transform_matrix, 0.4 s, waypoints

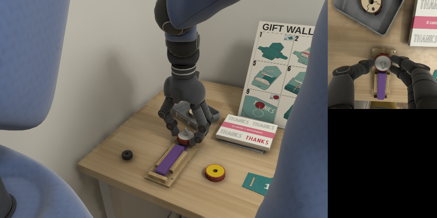R 562 202 43, 0 0 -100, 20 -98 0, 39, tips 0 -32 176, 15 30 178, -15 30 178. Camera 33 -228 553, 61 58 -53, 66 -75 -6
matrix: 0.980 0.201 0.000 0.562 0.201 -0.980 -0.002 0.202 0.000 0.002 -1.000 0.043; gripper: 0.039; thumb: 0.000 -0.032 0.176; index: 0.015 0.030 0.178; middle: -0.015 0.030 0.178

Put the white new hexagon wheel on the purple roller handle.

matrix: 0.980 0.201 0.001 0.562 0.201 -0.980 -0.001 0.203 0.000 0.001 -1.000 0.038; gripper: 0.025; thumb: 0.000 -0.018 0.172; index: 0.015 0.019 0.175; middle: -0.015 0.020 0.175
